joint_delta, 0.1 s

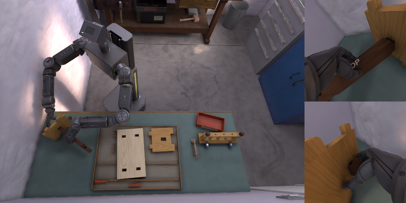R joints 71 29 -86 76 78 -21 62, 643 17 82, -4 79 -61, 100 6 0, 81, tips 12 -8 103, 17 90 104, 3 89 105, -11 90 102, -24 88 86. L joints 75 42 -77 91 53 -62 57, 631 163 94, 2 -15 -99, -100 -2 -1, 20, tips 12 -22 104, 16 -55 105, 3 -54 105, -10 -54 102, -24 -53 92. Torso joints 640. Base. Camera 509 748 1306, -36 -24 -90, -63 77 5

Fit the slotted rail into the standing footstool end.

R500498500500497500503500t503502501i501499501m500500500r500499500l500500500 L502481500495492491513485t502474490i500515495m501507498r500502500l500500500 B500500500
